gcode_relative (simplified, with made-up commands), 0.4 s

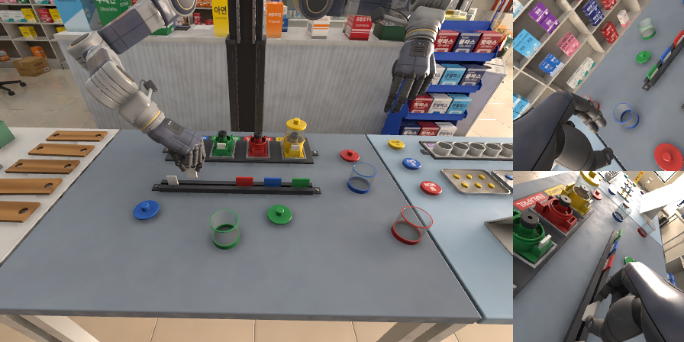R 514 -122 66, 0 0 -100, 1 100 0, 9, tips 15 29 124, 15 63 125, 7 43 65, -10 41 58, -21 40 53. L 425 373 202, 0 0 -100, -93 36 0, 29, tips 15 -25 125, 23 -69 126, 6 -69 125, -10 -40 66, -21 -39 60. Base. Camera 982 36 445, -77 1 -64, 0 100 2

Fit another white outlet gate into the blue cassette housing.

T1 G91 G1 X-82.5 Y-33.2 Z25.7 A0.0 B0.0 C0.0 S0.0
T1 M100 (middle) 0.1 2.1 -1.4
T1 M100 (ring) -0.9 0.9 -1.0
T1 M100 (little) -0.4 1.0 -1.3
T2 G91 G1 X-0.2 Y-0.1 Z0.2
